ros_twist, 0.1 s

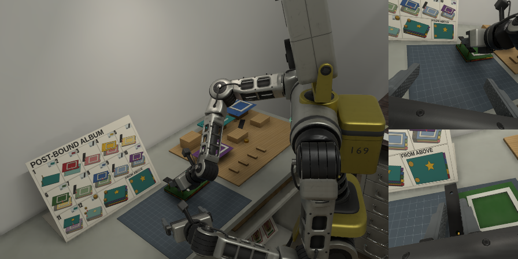R 514 -86 69, 69 -40 -60, -50 -87 1, 23. L 425 147 126, 50 -78 -37, -84 -54 0, 110. Base. Camera 134 1005 973, 22 -83 -51, -97 -21 -8

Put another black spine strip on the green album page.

right_twist: {linear: {x: 0.004, y: 0.005, z: -0.004}, angular: {x: 0.00, y: 0.00, z: 0.00}}
right_gripper: {position: 0.010}
left_twist: {linear: {x: 0.000, y: 0.000, z: 0.000}, angular: {x: 0.00, y: 0.00, z: 0.00}}
left_gripper: {position: 0.110}
cmd_vel: {linear: {x: 0.000, y: 0.000}, angular: {z: 0.00}}
